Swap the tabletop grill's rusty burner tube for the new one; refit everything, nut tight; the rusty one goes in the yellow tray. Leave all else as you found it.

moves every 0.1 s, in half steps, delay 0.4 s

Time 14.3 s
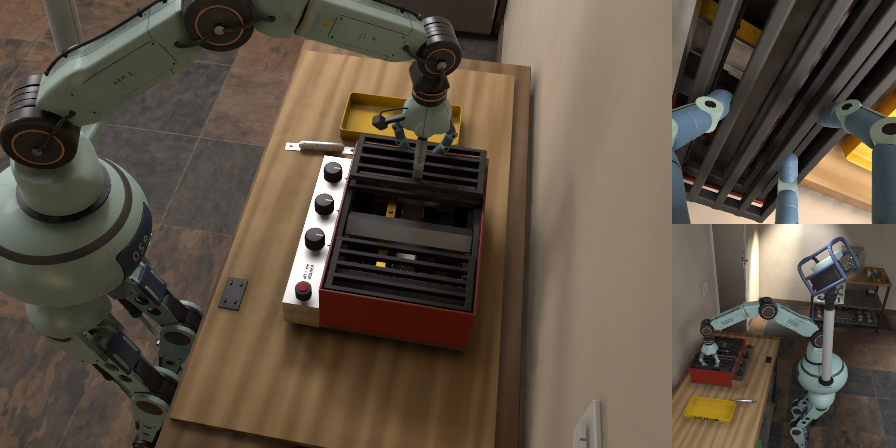C550 R539737487500600501519499598062t500449647i529519645m474519645e457647476

hold
hold
R498496501t500531493i499482496m500481496
R498504501502500499500t500521497i499492499m500491499
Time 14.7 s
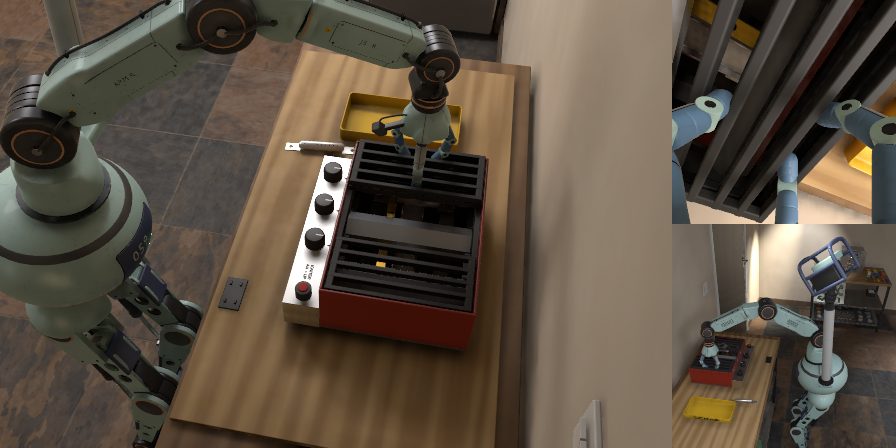C550 R539739487500600501519499598062t500449647i528519645m474519645e458648476

Rt500507500i500496500m500496500
Rt500499500i501500500m499500500
R500496500t500497500i503501500m498501500
R500486500t500495500i505502500m495502500
R500468500t500493500i517507500m482507500
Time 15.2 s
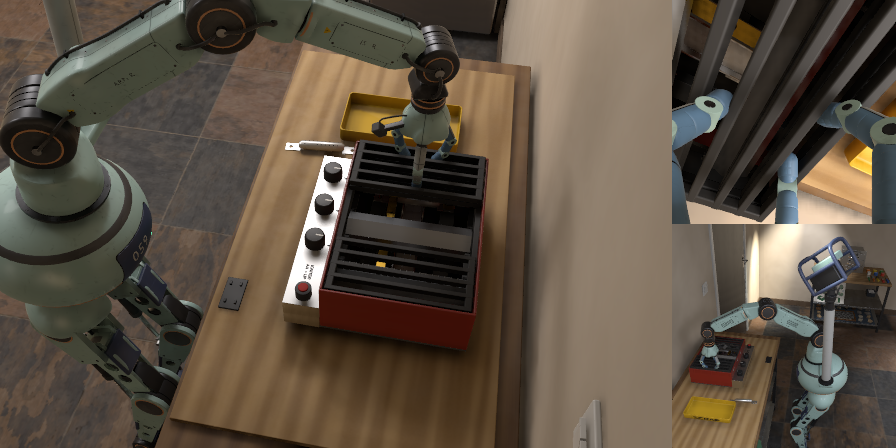C550 R539739487501600501519499598063t500449647i529520646m473520646e458648476

R499458498t500495500i519507500m479507500
R498468494t500500499i512504500m486504500
R498482487t500505500i503501500m495501500
R495492467t500507500i499499500m501499500
R489496443
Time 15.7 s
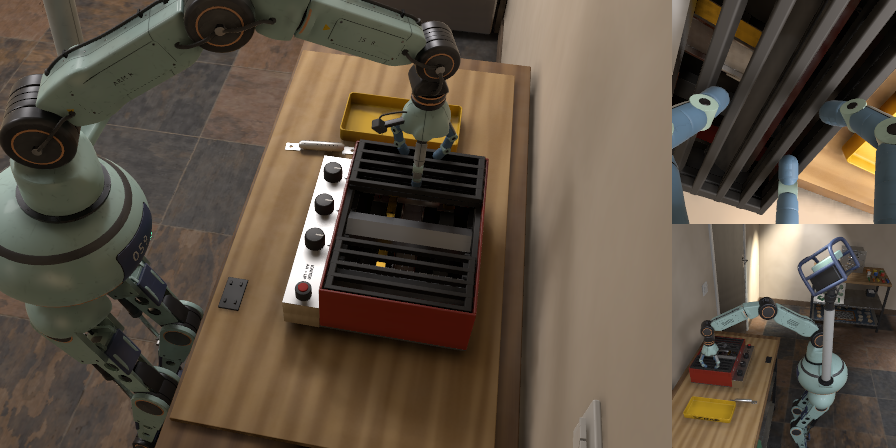C550 R539736487500600501519499598076t500443647i534523646m468523646e457647476

R481498417t500503500
R478500397498500501500
R478500386
R478500383
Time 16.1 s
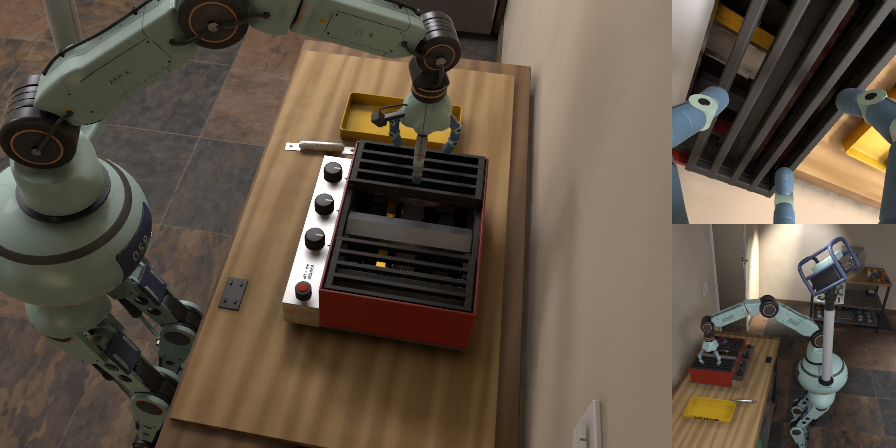C550 R539731484500600501519499598091t500445647i546527646m454526646e455644474

R475500382
R476500387
R478504397
R482506414498500501500
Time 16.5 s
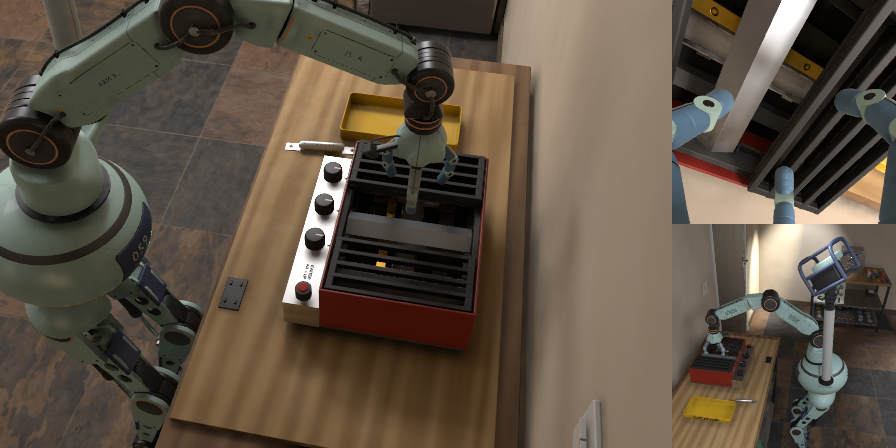C550 R534731459500600501519499598088t500448647i545526646m455526646e451639462

R488506438
R493504464
R497504485
hold
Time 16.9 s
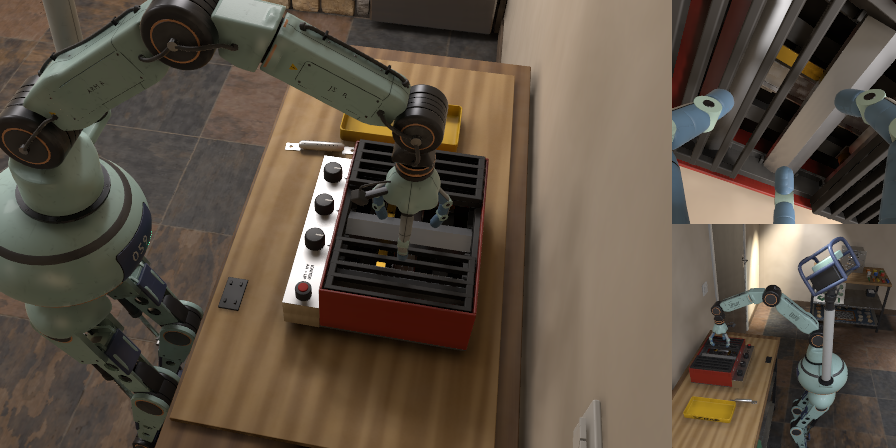C550 R529731438500600501519499598088t500448647i545526646m455526646e449638454

hold
hold
hold
R500504500
